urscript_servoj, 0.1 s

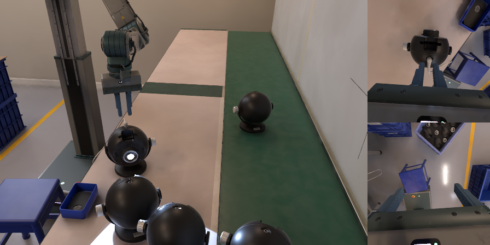R joints 48 0 68 0 -116 0, 725 -239 322, 0 0 -100, 0 -100 0, 110. L joints 26 33 76 30 -103 16, 592 522 209, 0 0 -100, 40 -91 0, 18. Torso joints 916. Camera 1375 817 639, -86 -12 -50, -14 99 0
servoj([0.8364, -0.0004, 1.1857, -0.0014, -2.0196, 0.0000]) # right
rq_move(0) # right
servoj([0.4487, 0.5724, 1.3235, 0.5256, -1.7999, 0.2790]) # left
rq_move(214) # left
set_torso([0.916])

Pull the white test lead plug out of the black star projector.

servoj([0.4460, 0.5620, 1.3012, 0.5140, -1.7766, 0.2703]) # left
